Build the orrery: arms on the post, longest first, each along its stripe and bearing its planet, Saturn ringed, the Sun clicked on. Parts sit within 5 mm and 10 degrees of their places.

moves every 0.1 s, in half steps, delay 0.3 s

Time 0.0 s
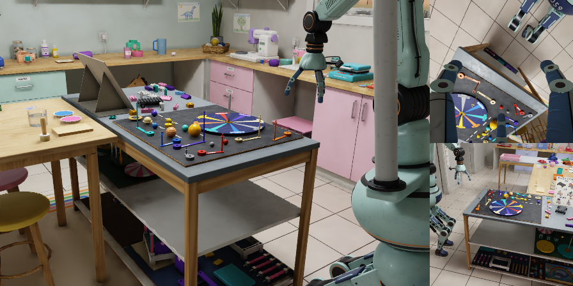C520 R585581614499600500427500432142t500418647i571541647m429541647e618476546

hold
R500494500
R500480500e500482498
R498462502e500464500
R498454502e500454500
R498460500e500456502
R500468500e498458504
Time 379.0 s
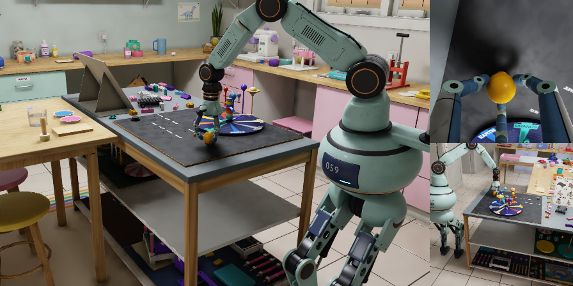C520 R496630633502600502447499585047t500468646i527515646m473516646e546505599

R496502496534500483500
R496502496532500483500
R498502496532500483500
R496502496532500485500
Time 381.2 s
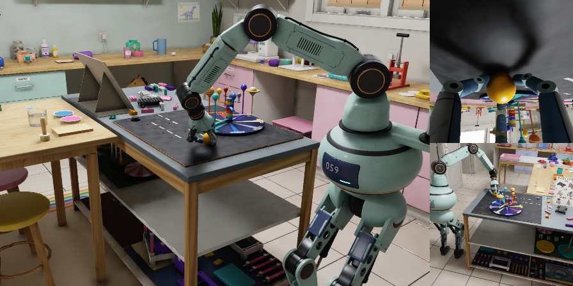C520 R495632633529580553443470576047t500468646i527515646m473516646e534519583

Rt500499500i500499500m500499500
Rt500498500i502501500m498501500
Rt500496500i504502500m497502500
Rt500492500i508504500m494504500
Rt500494500m494503500
Ri504503500m496502500
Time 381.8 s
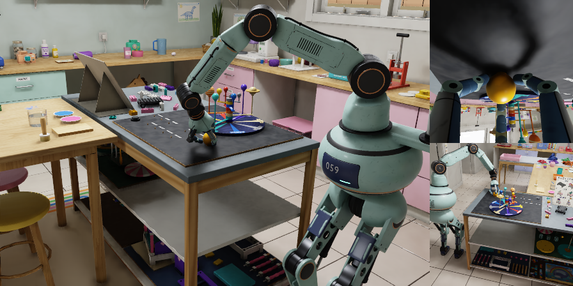C520 R495632633529580553443470576052t500466646i528517647m470517647e534519583

hold
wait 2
R500500500496502504500
R502498500490502508500
R502494500484504510500
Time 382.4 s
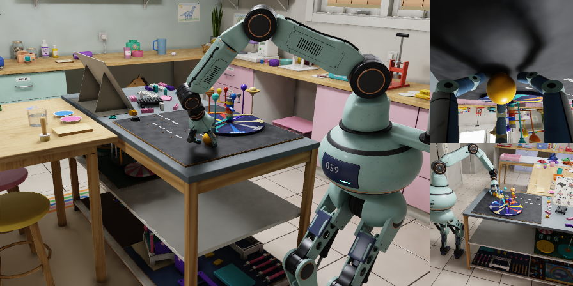C520 R495632633529580553443470576064t500460646i534520647m465520647e534519583

R502494502478506513500
R504496504474508515500
R504496504472508517500
R504498504472506517500
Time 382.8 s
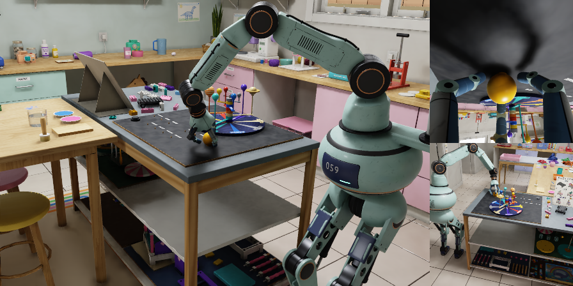C520 R495632632525586545446473580064t500460646i534520647m465520647e537514586

R502498504472506519500
R502498504470508519500
R504500506472508517500
R504502506476508515500
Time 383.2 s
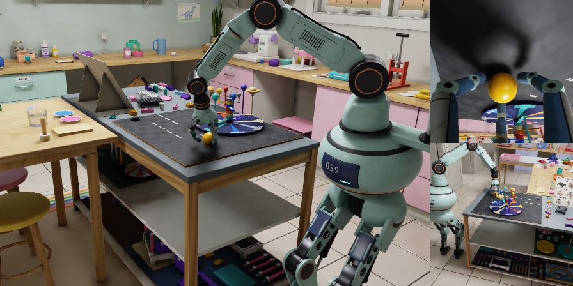C520 R496632633516595528453483586064t500460646i534520647m465520647e540510591

R502500504480506512500
R500500502486502508500
R500502500492502506500
hold
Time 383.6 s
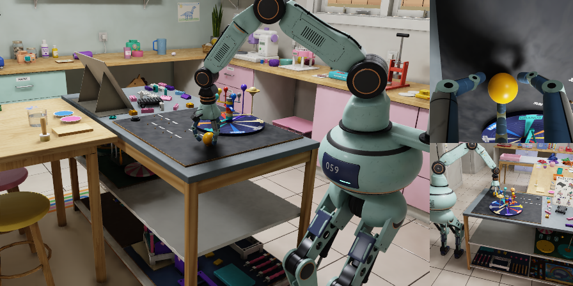C520 R496632633504600508459495591064t500460646i534520647m465520647e544506598

R502500500
hold
R500500500498500500500
hold
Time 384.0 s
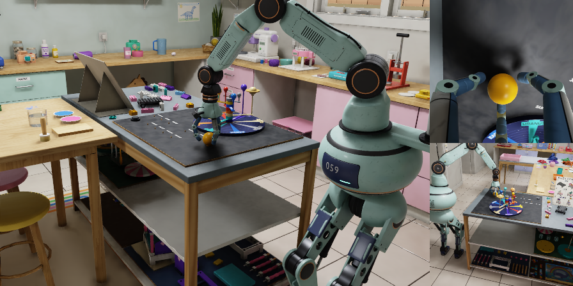C520 R496632633500600501461499592064t500460646i534520647m465520647e546506600

R500500500500500500500
hold
hold
R498498502t500505500i496497500m504497500
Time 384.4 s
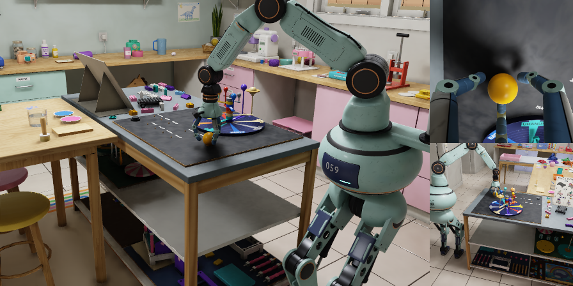C520 R496632633500600500461500592064t500460646i534520647m465520647e546506600

hold
R498498502i496497500m505497500
Rt500505500i496497500m505498500
Ri496497500m505498500
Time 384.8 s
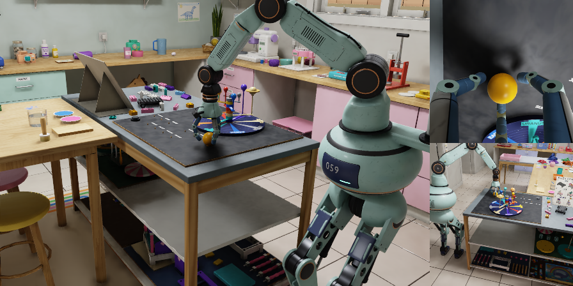C520 R496631634500600500461500592058t500464646i532519647m467519647e546506600

Rt500504500i496497500m505498500
Rt500501500i498499500m502499500
Rt500504499i494497498m506496498
R500500500t500508497i489494496m511493496
R500490500t500510497i487493495m513492495
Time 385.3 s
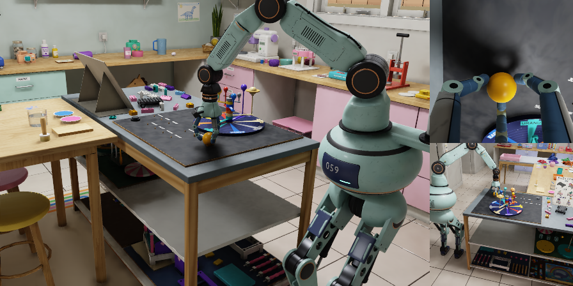C520 R496631634500600500461500592050t500468647i529516647m471517647e546506600

R500474502
R502456504
R504440510
R509420526
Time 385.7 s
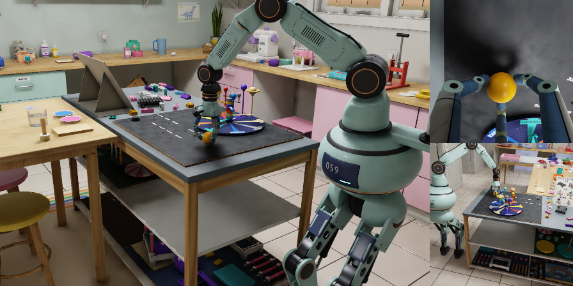C520 R495629634500600500461500592047t500469646i528516646m472516646e547504600

R513408544
R519410558
R522418571
R526426579
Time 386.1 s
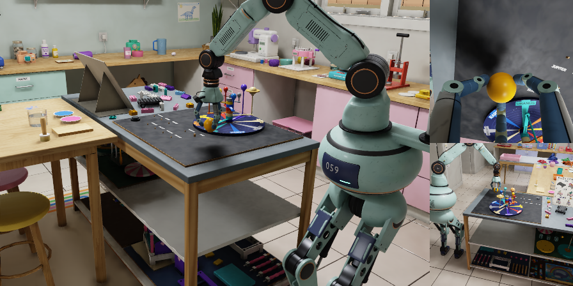C520 R497612639500600500461500592047t500469646i527516646m472516646e553496600

R526434583500500498500
R528440589
R530446593
R530452595
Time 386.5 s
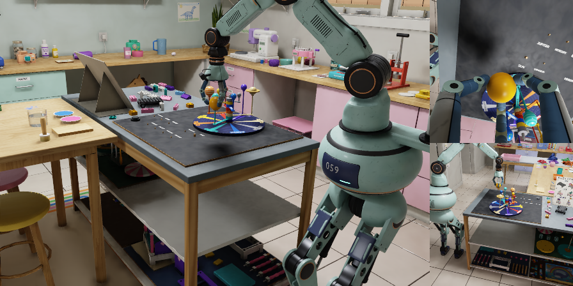C520 R503596656500600500461500592047t500469646i527516646m472516646e560492605

R530456595
R532462599
R534470599
R532480595
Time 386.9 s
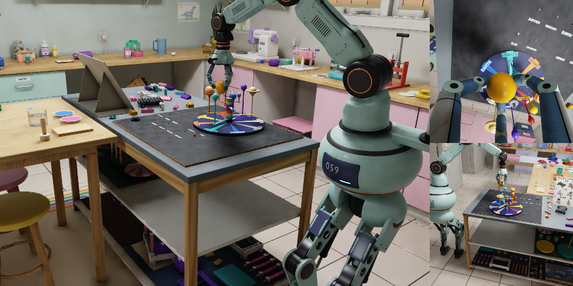C520 R509585676500600500461500592047t500469646i527516646m472516646e564494615

R526492583
R520506565
R513516544
R507516522i489492496m513494495
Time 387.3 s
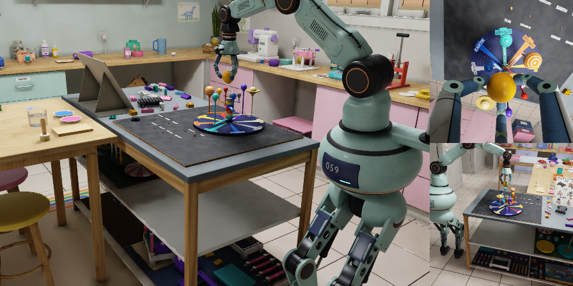C520 R515580694500600500461500592047t500469646i527516646m472516646e566500625

R502512506
R500508500
hold
hold
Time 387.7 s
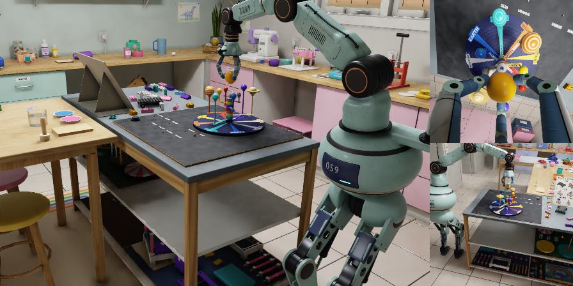C520 R518583703500600500461500592047t500468646i528515646m473516646e567507632

Rt500510497i488494496m511494496
hold
hold
R498512500
R498524498
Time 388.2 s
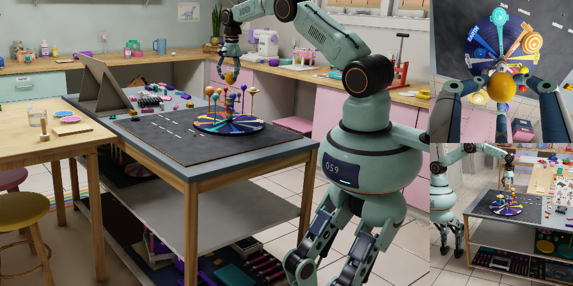C520 R518583703500600500461500592047t500468646i528515646m473516646e567507632

R498532498
R498532498
R500530500500500502500
R500528500
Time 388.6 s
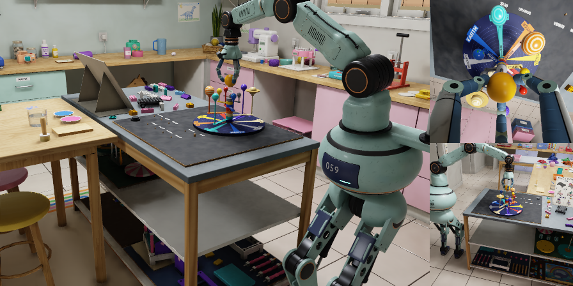C520 R518587702500600500461500592047t500469646i528515646m473516646e566508632

R500520500
R500514498
R500510500
R500510500
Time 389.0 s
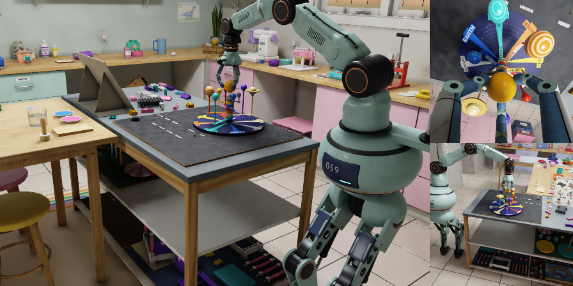C520 R518593702500600500461500592047t500469646i528515646m473516646e566509633

R500506500
hold
R500500500
Rm511493496
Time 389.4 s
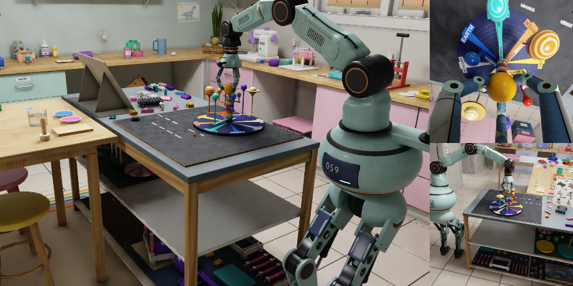C520 R518595702500600500461500592047t500469646i528515646m473516646e565510633

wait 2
R500506500
R500510500
R500512500
R500510500
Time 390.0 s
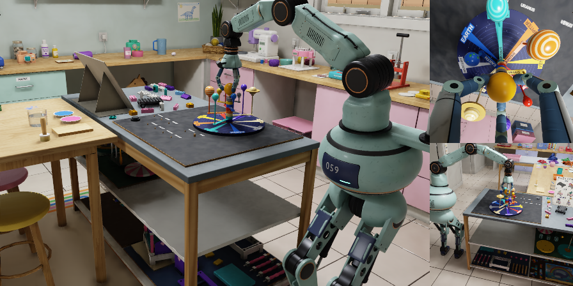C520 R518596702500600500461500592047t500469646i528515646m473516646e565510633

R500508500
hold
R500504500
hold
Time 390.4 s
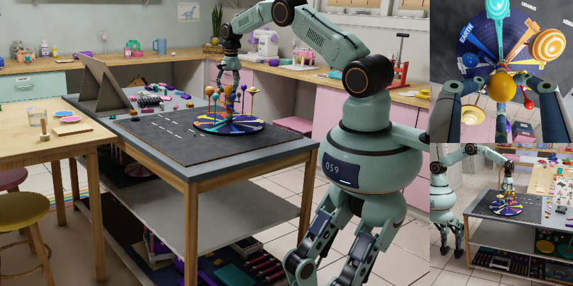C520 R518598702500600500461500592047t500469646i528515646m473516646e565511634

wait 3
Rt500505498i494496498m506496498
R500502500t500499500i499500500m501500500
R500500500t500498500i502501500m498501500
Rt500496500i504502500m497502500
R500492500
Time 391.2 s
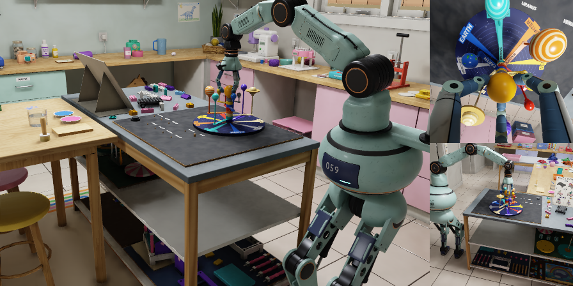C520 R518598702499600500461500592048t500468646i528516646m472516646e565511634

R500484500i502501500
R500474500t500499500
R500466500t500499500m499501500
R500466500
R500472500
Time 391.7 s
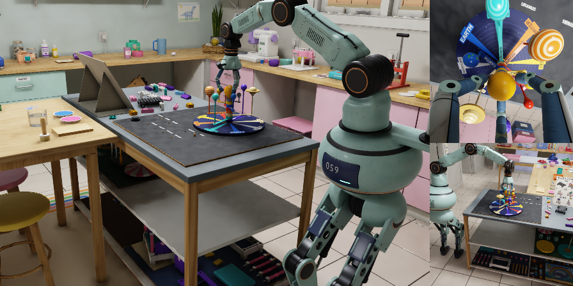C520 R518596702499600500461500592056t500464646i531518646m469518646e565510633

R500482500i501501500
R500490502
hold
hold
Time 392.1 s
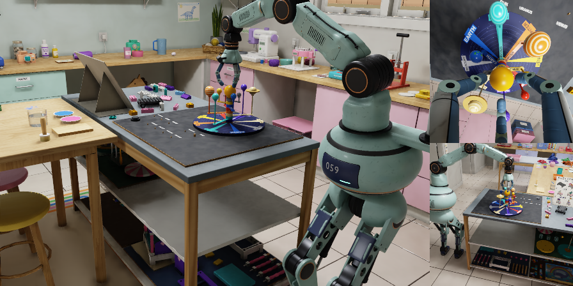C520 R518589702499600500461500592057t500463646i531518646m468518646e566508632

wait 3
Rt500504500i496498500m504498500
hold
Ri496498500
Rt500504500i496498500m504498500
Rt500504500i496498500m503498500
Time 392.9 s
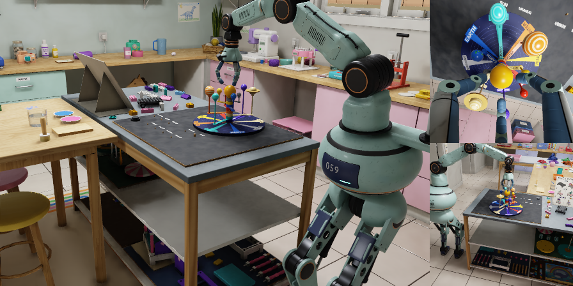C520 R518588702499600500461500592057t500464646i532518646m469518646e566508632

Ri496498500m503498500
Rt500504500i496498500m503498500
Rt500504500i496498500m503498500
Ri496498500m503498500
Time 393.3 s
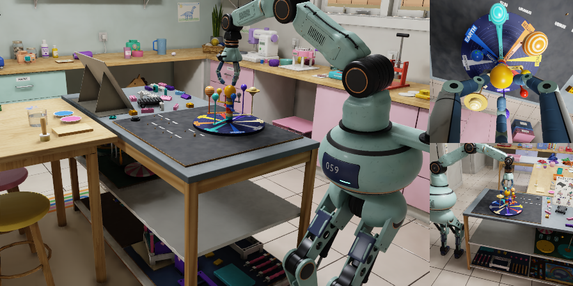C520 R518588702499600500461500592044t500470646i526515646m474515646e566508632

Rt500504500i496498500m503498500
Rt500504500i496497500m503498500
Rm503498500
Rt500504500i496497500m499501500
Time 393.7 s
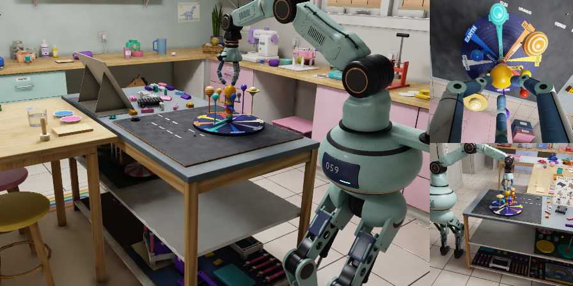C520 R518588702499600500461500592036t500474646i522513646m477513646e566508632

Rt500504500i496498500
Ri496498500
Rt500504500i496498500
Rt500504500i496498500
